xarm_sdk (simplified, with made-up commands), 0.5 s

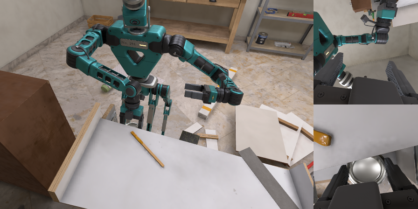R 460 104 129, 27 0 -96, 0 -100 0, 79. L 314 330 307, 9 -100 3, 93 10 36, 94. Camera 976 353 846, -69 -17 -70, -26 96 3
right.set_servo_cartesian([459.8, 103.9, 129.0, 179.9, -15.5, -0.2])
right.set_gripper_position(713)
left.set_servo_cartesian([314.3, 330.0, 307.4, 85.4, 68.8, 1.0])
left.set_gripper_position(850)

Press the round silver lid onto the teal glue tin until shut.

right.set_servo_cartesian([455.7, 103.9, 122.4, 180.0, -15.6, -0.2])
right.set_gripper_position(849)
left.set_servo_cartesian([314.5, 329.8, 307.2, 85.4, 68.8, 1.0])
